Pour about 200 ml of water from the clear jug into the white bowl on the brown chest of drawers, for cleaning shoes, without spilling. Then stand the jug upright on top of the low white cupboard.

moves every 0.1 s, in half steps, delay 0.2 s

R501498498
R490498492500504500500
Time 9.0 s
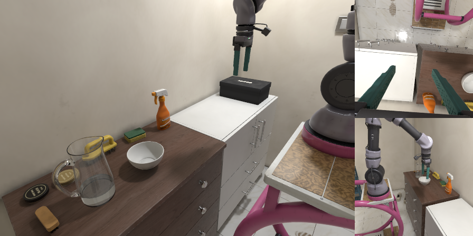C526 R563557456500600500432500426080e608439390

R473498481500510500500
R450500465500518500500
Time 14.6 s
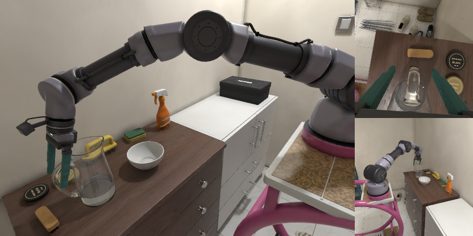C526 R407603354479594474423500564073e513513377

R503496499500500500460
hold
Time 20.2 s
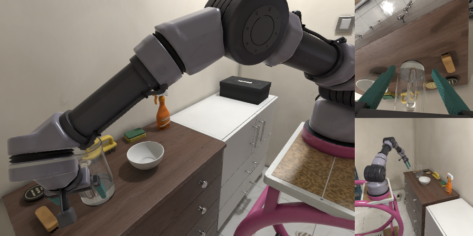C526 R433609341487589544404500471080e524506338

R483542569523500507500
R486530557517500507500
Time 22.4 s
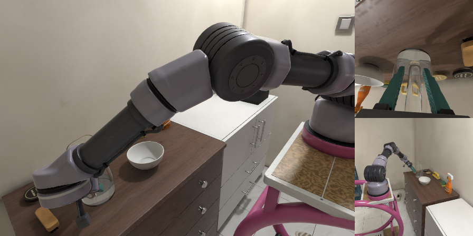C526 R427620359482577561404500471040e520520335

R504490501
R506478500496500500500
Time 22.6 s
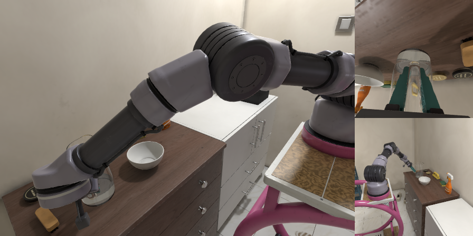C526 R427620359482577561404500471021e520520335

R512462496488504497500
R521450491483506495500
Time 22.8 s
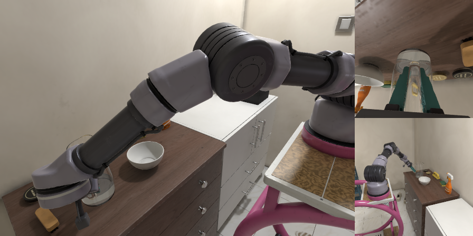C526 R427620359482577561404500471021e520520335

R526448489480508496500
R529440486476510495500
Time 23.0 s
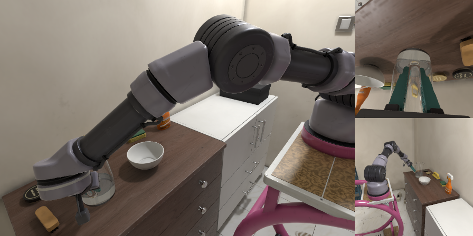C526 R428618359484581557404500472021e520515338

R533440487474510494500
R534444490474510496500
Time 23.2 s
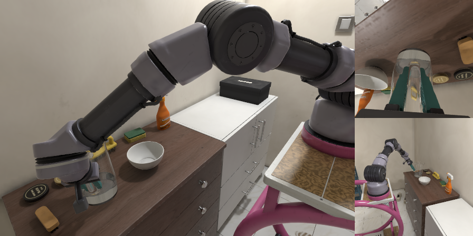C526 R431614358487586549403500475021e521508343

R533452492474512496500
R535450495474512496500
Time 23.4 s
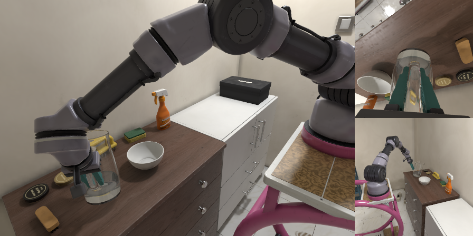C526 R434608356492592538402500478021e522501348

R535450495474512496500
R534450496473512498500
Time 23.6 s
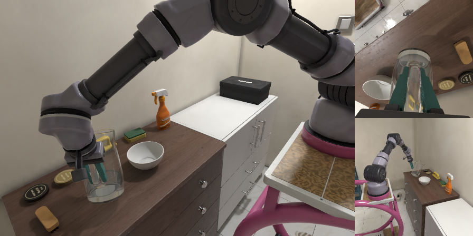C526 R437605355495596527402500483021e524495355

R532452502473514498500
R533452505471514497500
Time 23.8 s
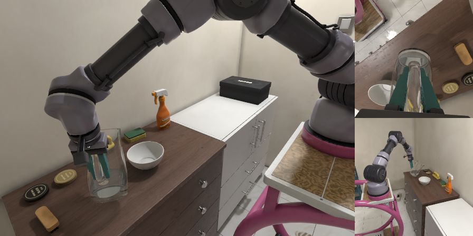C526 R441600354498599515401500487021e525489361

R533452509470514499500e526460569
R533450513471514501500e530460570
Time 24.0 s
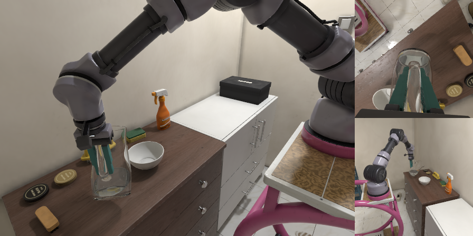C526 R444596354500600503400500492021e528485368

R531452519474514500500
R528456522474514500500
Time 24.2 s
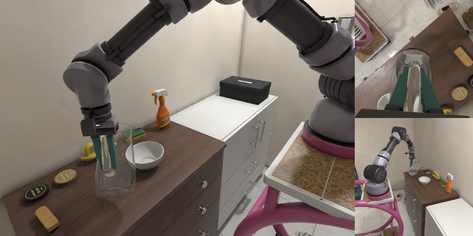C526 R447592355501599489400500497021e530480376

R523464522473514502500
R515472521478510502500
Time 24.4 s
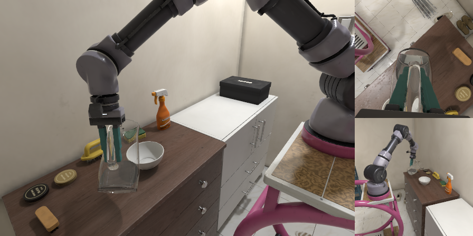C526 R450588357499598478400500502021e534476384

R508482512483506500500
R505488504488502502500
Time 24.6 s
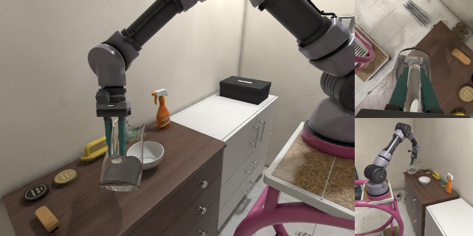C526 R453585359497594467400500508021e537474392

R504492501495500502500
R502490501
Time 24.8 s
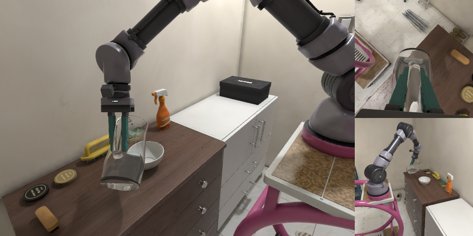C526 R453584361496592460401500510021e538474397

hold
hold
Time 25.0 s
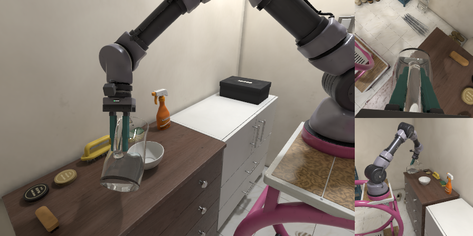C526 R454584361495590457401500510021e538474399

hold
hold
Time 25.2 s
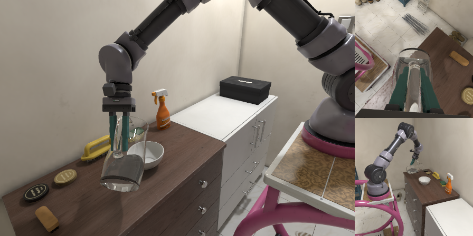C526 R454584361496590458401500510021e538474398

hold
hold
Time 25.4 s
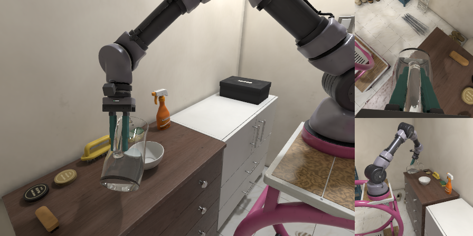C526 R453584361496591458401500510021e538474398

hold
hold
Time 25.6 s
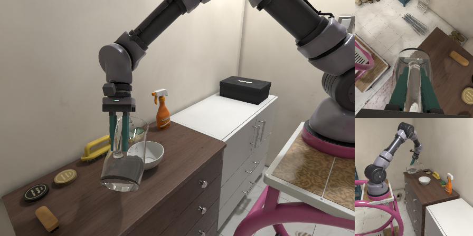C526 R453584361496590458401500510021e538474398

hold
hold
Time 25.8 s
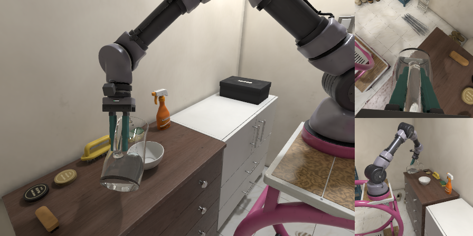C526 R453584361496590458401500510021e538474398

hold
hold
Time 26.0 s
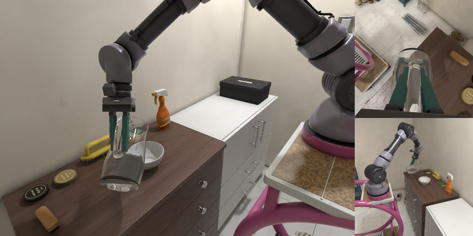C526 R453584361496590458401500510021e538474398

hold
hold
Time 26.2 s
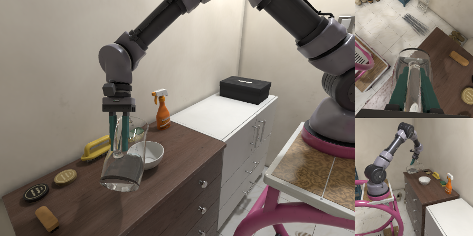C526 R453584361496590458401500510021e538474398

hold
R503498503496500500500
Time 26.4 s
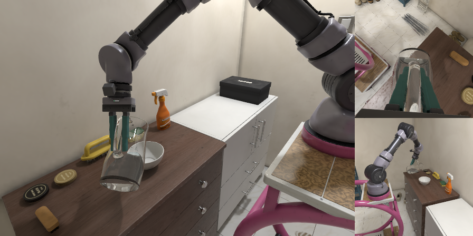C526 R453584361496590458401500510021e538474398

R504506506491500501500
R504518512489500500500
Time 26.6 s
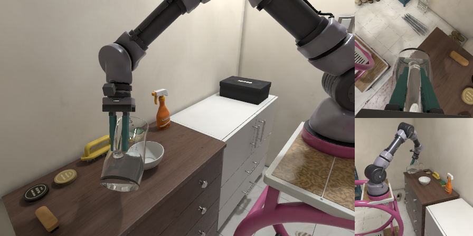C526 R453584361496590458401500510021e538474398

R504526510487500501500
R506532513485500500500
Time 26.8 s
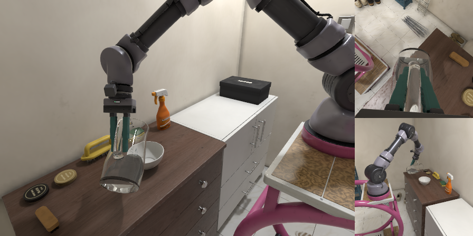C526 R453586362495589454401500510021e538476401

R506530513485500500500
R504520510488500502500
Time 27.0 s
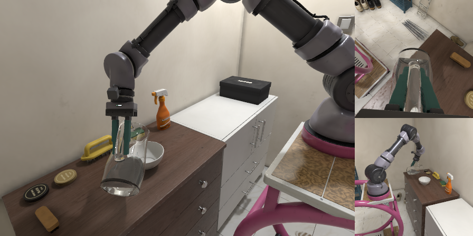C526 R453589363495586449400500510021e536479406

R504508510490502503500
R503494508491502501500
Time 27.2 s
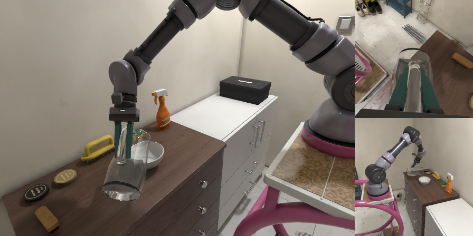C526 R454594364495583444400500510021e535483411

R503488508494500500500
R502484505496500500500
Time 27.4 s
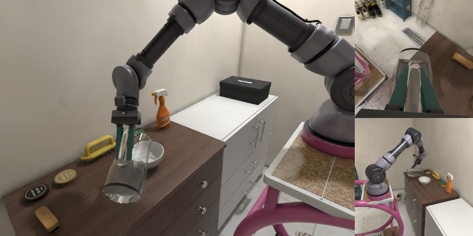C526 R454596365493580441401500510021e535485414

R503486503496500500500
R503486503494500500500
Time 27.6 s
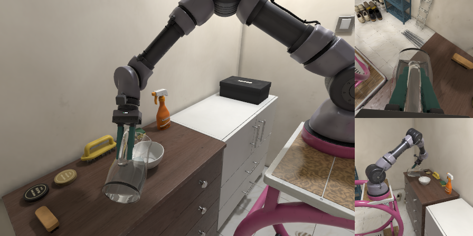C526 R454595366494579439401500510021e535486416

R502484505493500501500
R503484508495500502500
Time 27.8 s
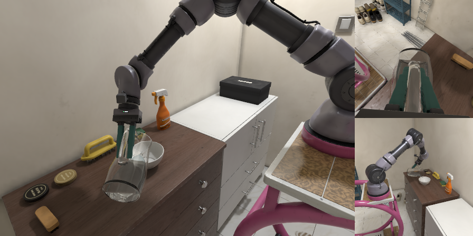C526 R454595366493578437401500511021e535486417

R504484506496500500500
R503486503496500500500
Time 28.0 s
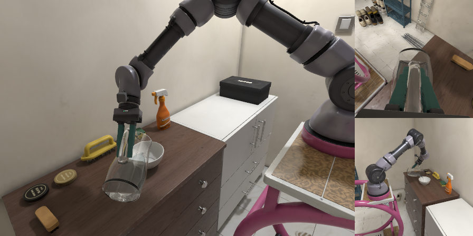C526 R454594366493576435401500511021e536487419

R502486505495500502500
R503486508496500500500
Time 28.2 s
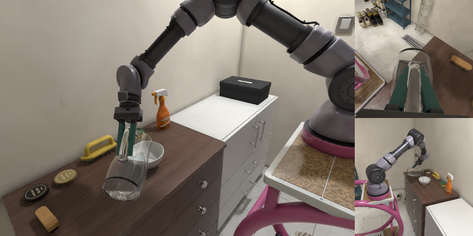C526 R454593367493575434401500510021e536487420

R504486506494500500500
R503486503
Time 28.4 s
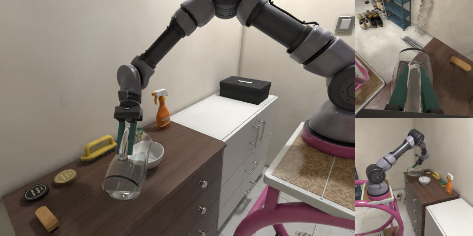C526 R454592367493573432401500510021e537488421

R502486505495500502500
R502484505495500502500
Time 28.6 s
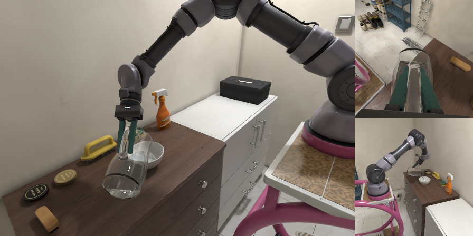C526 R454592368493572431401500510021e537488422

R501486507494500500500
R503486503494500500500
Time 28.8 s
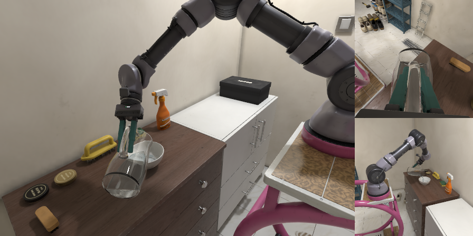C526 R454591368493571430401500510021e537488424

R502488505496500500500
R502486505496500500500
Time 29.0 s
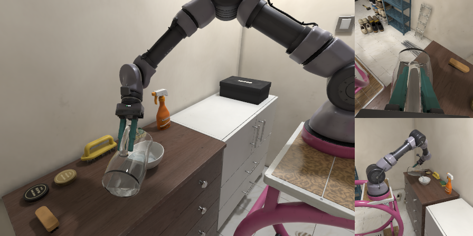C526 R454590369493569428401500510021e538489425

R502486505495500502500
R502488505495500502500
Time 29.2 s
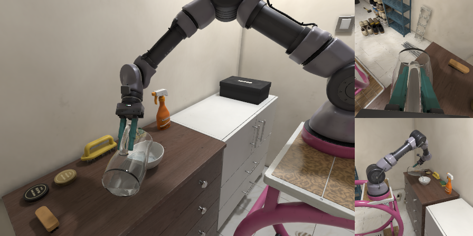C526 R455590370493568427401500510021e538490426

R504488506496500500500
R502488505496500500500
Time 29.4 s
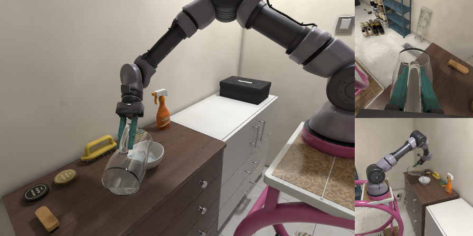C526 R454589370492566426401500510021e538490427

R502488505496500500500e504510517
Re504508512
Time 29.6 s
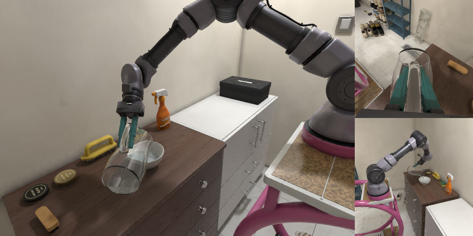C526 R455588371492565425401500510021e539490428

hold
hold
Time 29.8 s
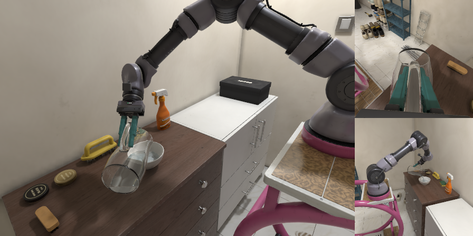C526 R455588371492564424401500510021e539491430

hold
hold
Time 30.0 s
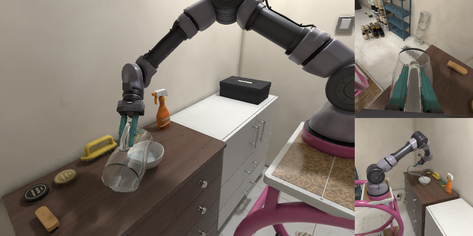C526 R455588372492564424401500510021e539492430

R503494499
R502498494504500500500
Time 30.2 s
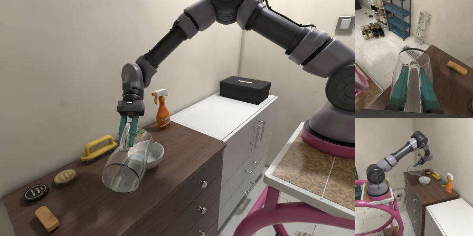C526 R455588371492564424401500510021e539491430

R500504489509500499500
R499512482515500500500
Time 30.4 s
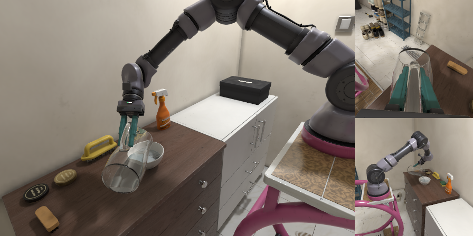C526 R455588371492564424401500510021e539491430

R499518480518500499500
R501518477520500497500
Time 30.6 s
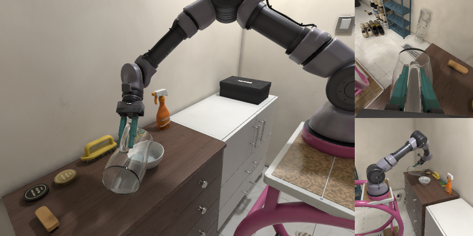C526 R454589370493567426401500510021e538490428

R500520478522500498500
R500516483520500499500
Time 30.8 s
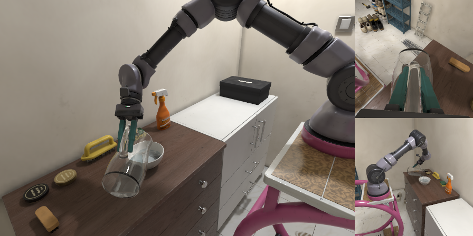C526 R454592368493572431401500510021e537489423

R501510487513500499500
R500504494509500499500
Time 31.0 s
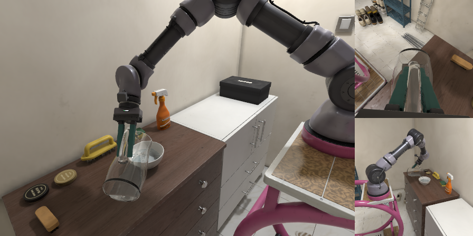C526 R454595366493578437401500510021e535487417

R501500496507500499500
hold
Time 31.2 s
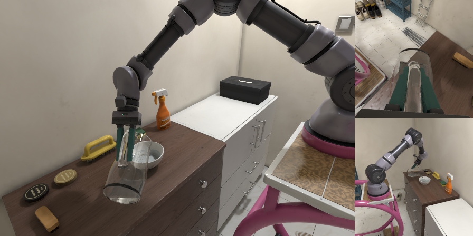C526 R454597364494581442401500510021e534486414

hold
hold
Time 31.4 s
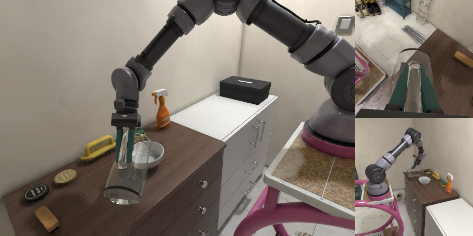C526 R454598364494583444401500510021e534485412

hold
hold
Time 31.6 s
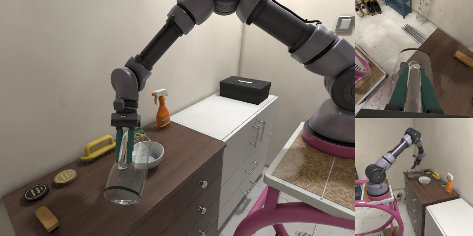C526 R454598364494583444401500510021e534485412

R503492499
hold
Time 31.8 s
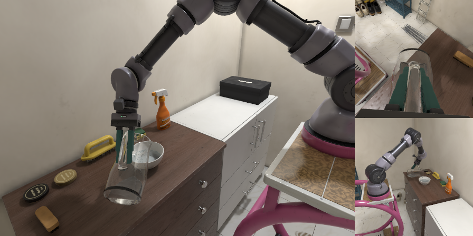C526 R454598364494583444401500510021e534485412

hold
R506474507506500500500
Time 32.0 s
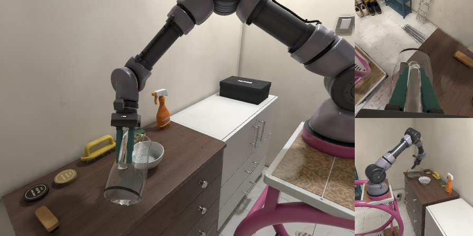C526 R454598364494583444401500510021e534485411

R513454516513502499500
R529438535522508498500
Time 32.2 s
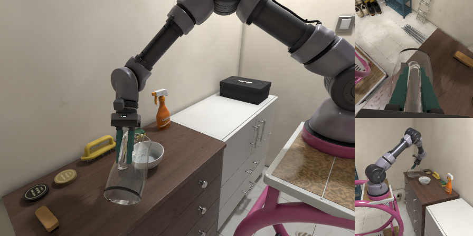C526 R454598364494583444401500510021e534485411

R545436559527514496500
R557440577527518496500
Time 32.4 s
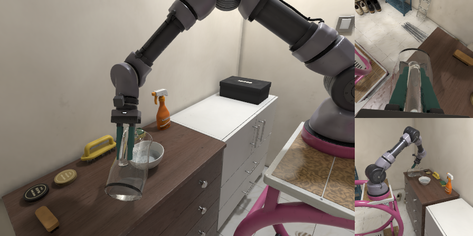C526 R455594365495585448401500511021e536481409

R563452586528520494500
R568466592528520494500
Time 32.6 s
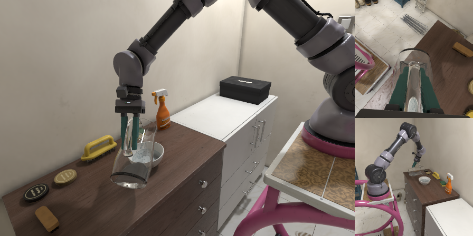C526 R459588371493590458401500516021e542472404

R568472592526518493500
R568480599525520491500
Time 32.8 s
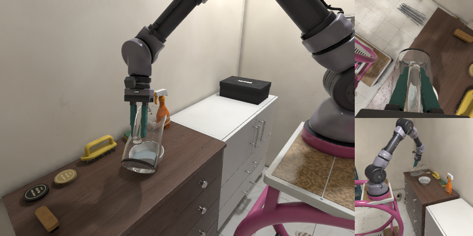C526 R466583381492594468403500524021e549465401

R569486601526520489500
R568492599525518491500
